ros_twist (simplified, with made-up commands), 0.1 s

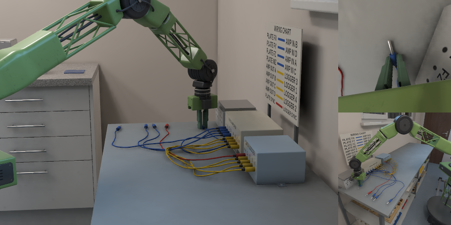R 1059 25 -2, 0 0 -100, 95 -33 0, 12. Base. Camera -441 -1418 538, 66 72 -22, 74 -68 -1

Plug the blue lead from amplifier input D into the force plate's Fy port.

twist: {linear: {x: -0.001, y: 0.000, z: 0.047}, angular: {x: 0.00, y: 0.00, z: -0.09}}
gripper: {position: 0.000}
cmd_vel: {linear: {x: 0.000, y: 0.000}, angular: {z: 0.00}}
